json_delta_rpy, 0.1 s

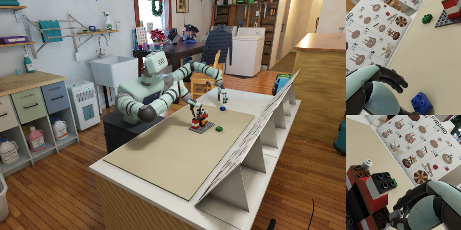R 532 -20 907, 3 2 -100, 96 26 3, 7, tips 12 27 104, 20 48 106, 5 46 105. L 538 357 878, 0 0 -100, -87 49 -1, 46, tips 13 -10 104, 20 -69 105, 5 -69 105. Base. Camera 1092 -1085 1459, -52 75 -41, 83 56 -2

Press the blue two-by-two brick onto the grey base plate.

{"right": {"position": {"x": -0.1, "y": 0.3, "z": 0.1}, "grip": 0.00}, "left": {"position": {"x": -0.4, "y": 7.2, "z": -1.6}, "rotation": {"roll": -0.3, "pitch": 0.0, "yaw": -0.5}}}
